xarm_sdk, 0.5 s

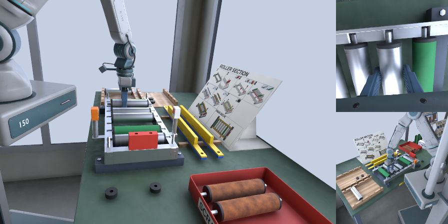R 341 287 77, -1 0 -100, -37 93 1, 39. Base. Camera 600 -544 367, -7 94 -34, 99 11 9
arm.set_servo_cartesian([341.1, 286.8, 76.6, 179.6, -0.3, -158.1])
arm.set_gripper_position(301)
base.move(0.0, 0.0, 0.0)

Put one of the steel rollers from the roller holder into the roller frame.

arm.set_servo_cartesian([341.0, 287.4, 60.1, 179.5, 0.4, -158.1])
arm.set_gripper_position(224)
